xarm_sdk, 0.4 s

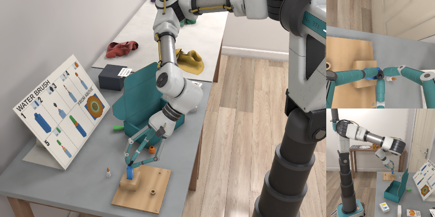R 516 -126 110, 64 8 -77, 46 -84 29, 10, tips 0 -12 199, 10 6 199, -10 6 199. Base. Camera 601 629 893, -20 -78 -60, -97 25 0
arm.set_servo_cartesian([516.0, -125.7, 110.4, 159.0, -34.6, 40.9])
arm.set_gripper_position(51)
arm.move_thumb(0.0, -11.8, 199.0)
arm.move_index(9.6, 5.8, 199.2)
arm.move_middle(-10.2, 6.1, 198.9)
base.move(0.0, 0.0, 0.0)

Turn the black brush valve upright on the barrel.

arm.set_servo_cartesian([514.7, -125.7, 115.3, 162.9, -30.4, 38.2])
arm.set_gripper_position(0)
arm.move_thumb(0.0, -8.0, 197.7)
arm.move_index(4.8, 2.8, 197.4)
arm.move_middle(-5.2, 3.3, 196.9)
base.move(0.0, -0.1, 0.0)
